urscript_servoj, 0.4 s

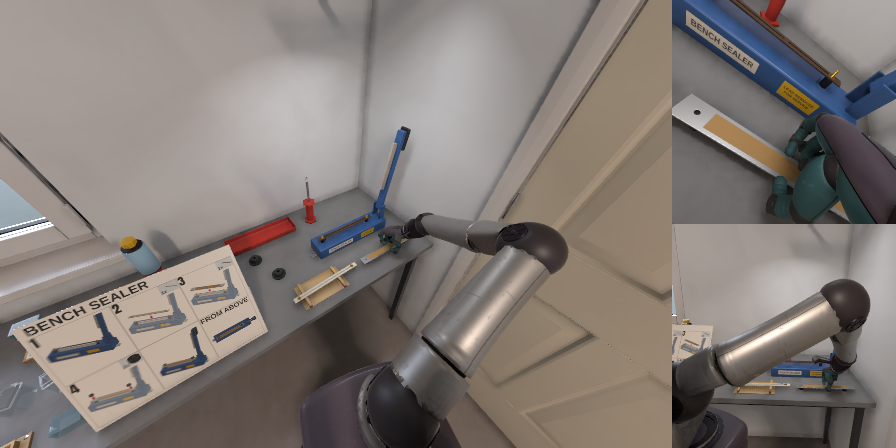R joints 68 61 46 85 -9 29 -55, 560 -264 752, -3 6 -100, 95 30 -1, 15, tips 17 25 107, 17 67 108, 6 45 63, -10 43 56, -22 42 51. Torso joints 568. Base. Camera 22 127 1461, 71 -22 -67, -29 -96 0
servoj([1.1829, 1.0563, 0.7943, 1.4791, -0.1544, 0.5091, -0.9686])
rq_move(214)
set_thumb([0.017, 0.025, 0.107])
set_index([0.017, 0.067, 0.108])
set_middle([0.006, 0.045, 0.063])
set_ring([-0.010, 0.043, 0.056])
set_little([-0.022, 0.042, 0.051])
set_torso([0.568])
set_base([0.000, 0.000, 0.0000])

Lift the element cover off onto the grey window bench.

servoj([1.1840, 1.0564, 0.7947, 1.4790, -0.1543, 0.5096, -0.9693])
rq_move(194)
set_thumb([0.016, 0.019, 0.107])
set_index([0.017, 0.072, 0.108])
set_ring([-0.011, 0.043, 0.057])
set_little([-0.021, 0.042, 0.052])
set_base([0.000, 0.000, -0.0002])
